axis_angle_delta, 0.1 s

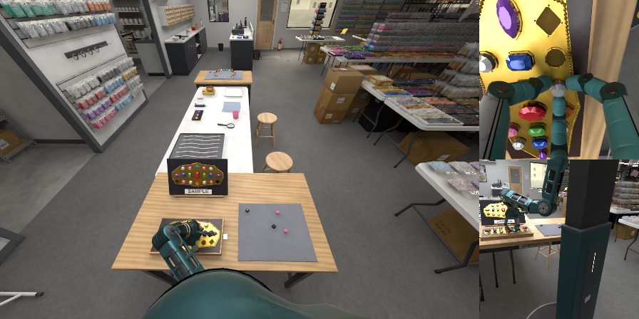R 412 85 42, 0 0 -100, -60 80 1, 21, tips 0 -19 152, 16 9 152, -17 10 152. Base. Head -19 45. Camera 107 -27 833, 67 -24 -71, -33 -94 0

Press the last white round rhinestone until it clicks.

position: 0.0 0.0 0.5; gripper: 2.4; thumb: 0.0 -0.1 0.0; index: 0.2 0.1 0.0; middle: -0.1 0.0 0.0
base: 0.0 0.0 0.0
